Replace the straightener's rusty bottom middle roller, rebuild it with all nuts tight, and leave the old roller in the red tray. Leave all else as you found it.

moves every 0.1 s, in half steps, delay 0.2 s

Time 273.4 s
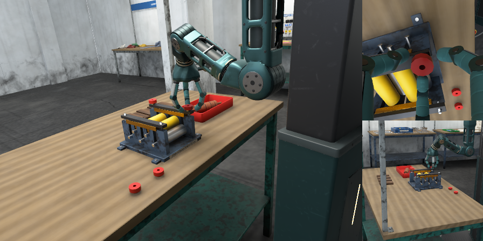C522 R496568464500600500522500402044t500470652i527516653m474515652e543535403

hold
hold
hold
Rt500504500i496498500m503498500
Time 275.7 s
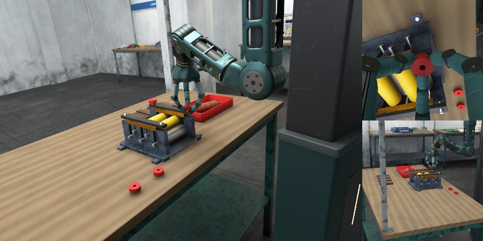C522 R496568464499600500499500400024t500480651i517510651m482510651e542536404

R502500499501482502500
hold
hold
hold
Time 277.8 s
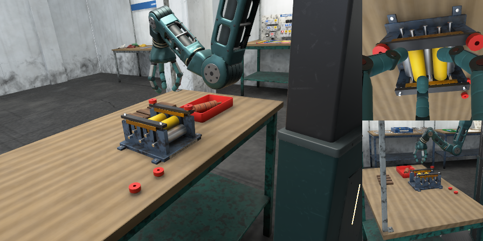C522 R473553484501600499528499404046t500468652i527516652m473516652e516530429

R465568531503476501500
R488578511503484501500
R498564501501492502500
R501536497
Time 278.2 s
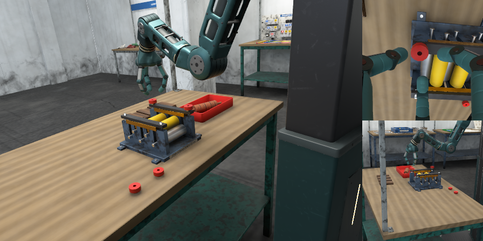C522 R463560493501600500544499410047t500468652i528516652m473516652e513527434

R502514499
hold
hold
Rt500503500i498499500m502499500
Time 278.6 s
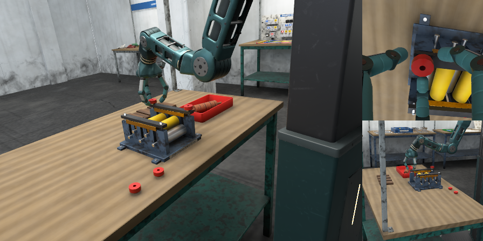C522 R462568493500600500547500412047t500468652i528516652m473516652e515529432

Rt500508500i493496500m507496500
Rt500512500i490494500m510494500
Rt500507500i490494500
Rt500508497i490494496m510494496
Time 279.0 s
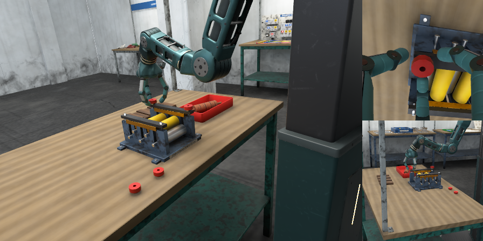C522 R462568493500600500547500412039t500473652i525514652m476514652e515529432

R500500500t500516492i480488488m522487487
Rt500521488i476486483m527484482
hold
R500498500
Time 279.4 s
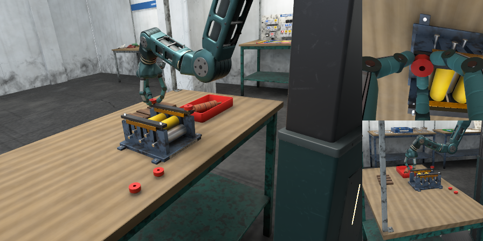C522 R462568493500600500547500412025t500479651i517510651m481511652e515529432

R499498498
R496498498500504500500
R496498498500526500500
R498498497500550500500t500521488i476486483m528484481
R496498498500562500500t500524487i472484480m531482478
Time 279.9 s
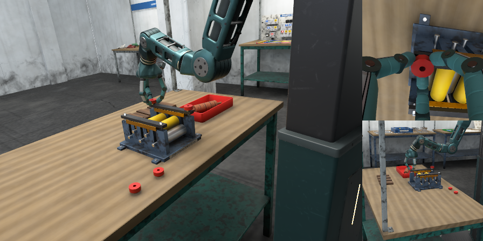C522 R462568493500600500545500410024t500480651i517510651m481511651e515529432

R496498498500566500500t500527484i469482476m534480474
R497498499500568500500t500528483i468481474m535479472
R497498499502568499500
R497498499502566499500
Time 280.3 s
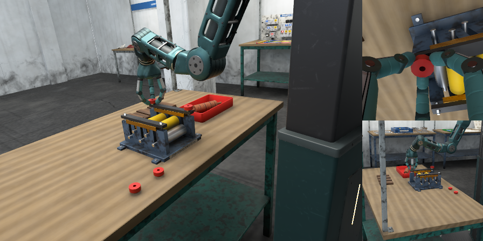C522 R462568493500600500503500400024t500480651i517510650m481511651e511527432

R497498499500566500500
R497496499500566500500
R497496499500566500500
R497498499500568500500
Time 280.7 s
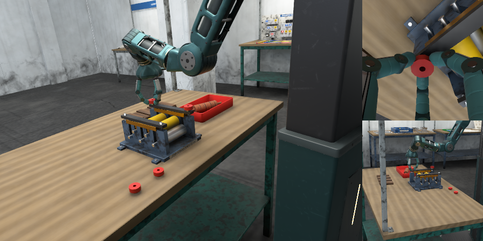C522 R462569493500600500452500412024t500480651i517510650m481511651e504523436

R497498499500564500500
R497496499502540499500
R497496502500516500500
R497496502500504500500
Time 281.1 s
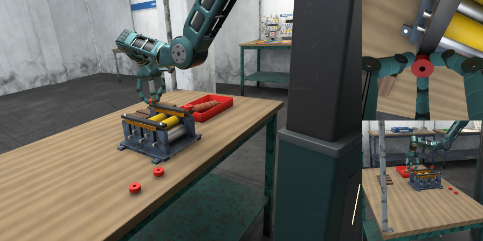C522 R462569493500600500422500438024t500480651i517510650m481511651e499519440

hold
R500500500500500500500
hold
hold
hold
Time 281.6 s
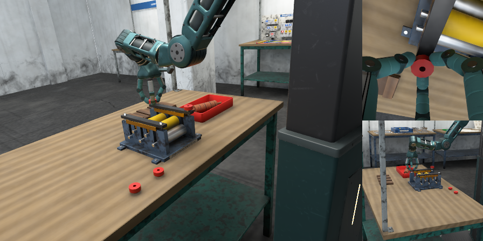C522 R462569493500600500421500439024t500480651i517510650m481511651e499518440

R498498501t500524486i472483480m531481477
Rt500511495i487492493m514491492
R497496502t500499500i500500501m500500501
Rt500499500i501500500m499500500
R498498501t500499500i501501500m499501500
R498500501500494500500t500499499i501500499m498501499
R500500500500462500500t500496499i503502499m496502499
